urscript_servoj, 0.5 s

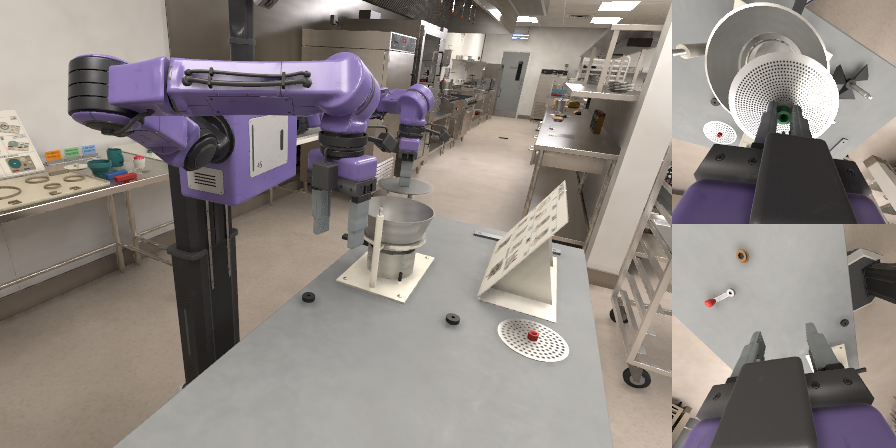R joints 152 63 37 97 77 112 -85, 482 -397 323, 1 0 -100, -94 34 -1, 60. L joints 105 41 87 103 64 116 31, 480 135 271, 0 1 -100, -14 99 1, 21. Torso joints 791. Base. Camera 668 -919 567, -32 87 -38, 93 37 6
servoj([2.6475, 1.1054, 0.6488, 1.6915, 1.3399, 1.9628, -1.4775]) # right
rq_move(92) # right
servoj([1.8405, 0.7234, 1.5174, 1.8050, 1.1180, 2.0271, 0.5478]) # left
rq_move(197) # left
set_torso([0.791])
set_base([0.000, 0.000, 0.0000])

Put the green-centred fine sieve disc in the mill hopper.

servoj([2.6489, 1.1073, 0.6484, 1.6927, 1.3394, 1.9633, -1.4778]) # right
servoj([1.7522, 0.6608, 1.5384, 1.8292, 1.0817, 1.9641, 0.5872]) # left
rq_move(255) # left
set_base([0.000, 0.000, 0.0002])
